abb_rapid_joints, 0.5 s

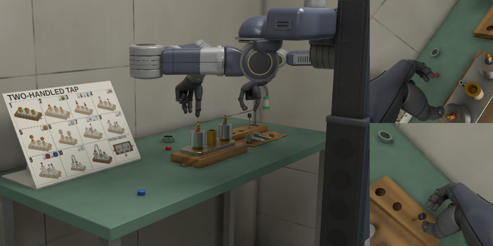R joints 83 84 -94 102 76 -51 11, 483 -357 122, 0 0 -100, 98 19 0, 28, tips 15 25 125, 24 68 126, 6 68 125, -10 40 66, -21 39 59. L joints 40 90 -89 117 60 -69 58, 441 59 169, -1 0 -100, -91 42 1, 63, tips 15 -8 124, 24 -85 125, 7 -86 125, -10 -40 66, -21 -39 60. Torso joints 571. Base. Camera -678 1372 487, 65 -74 -20, -75 -66 0
T_ROB_R: MoveAbsJ [83.1,83.7,-93.9,101.9,76.4,-51.0,10.9], vmax, fine, tool0;
T_ROB_R: g_MoveTo 28.2;
T_ROB_R: Set_thumb [14.7,25.0,124.5];
T_ROB_R: Set_index [23.8,68.4,125.6];
T_ROB_R: Set_middle [6.0,68.0,124.8];
T_ROB_R: Set_ring [-9.5,39.7,66.3];
T_ROB_R: Set_little [-21.2,38.6,59.0];
T_ROB_L: MoveAbsJ [39.8,90.1,-88.9,117.2,60.1,-69.5,58.3], vmax, fine, tool0;
T_ROB_L: g_MoveTo 62.6;
T_ROB_L: Set_thumb [15.0,-8.0,124.5];
T_ROB_L: Set_index [24.2,-85.4,125.3];
T_ROB_L: Set_middle [6.7,-85.7,125.2];
T_ROB_L: Set_ring [-10.2,-40.0,66.1];
T_ROB_L: Set_little [-21.0,-38.9,59.8];
Set_torso [571.4];
Set_base [0.0,0.0,0.0];

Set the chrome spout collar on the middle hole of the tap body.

T_ROB_R: MoveAbsJ [83.2,83.6,-94.0,101.9,76.3,-50.9,10.8], vmax, fine, tool0;
T_ROB_R: g_MoveTo 28.6;
T_ROB_R: Set_thumb [14.7,25.4,124.2];
T_ROB_R: Set_index [23.7,67.6,125.1];
T_ROB_R: Set_middle [6.0,68.1,124.8];
T_ROB_R: Set_ring [-9.6,39.6,66.3];
T_ROB_R: Set_little [-21.0,38.6,59.1];
T_ROB_L: MoveAbsJ [25.3,84.9,-94.5,92.5,56.5,-60.2,51.8], vmax, fine, tool0;
T_ROB_L: g_MoveTo 62.9;
T_ROB_L: Set_thumb [15.1,-7.8,124.5];
T_ROB_L: Set_index [24.2,-85.7,125.3];
T_ROB_L: Set_middle [6.6,-85.9,125.2];
T_ROB_L: Set_ring [-10.3,-40.0,65.5];
T_ROB_L: Set_little [-20.6,-38.9,59.8];
Set_torso [572.5];
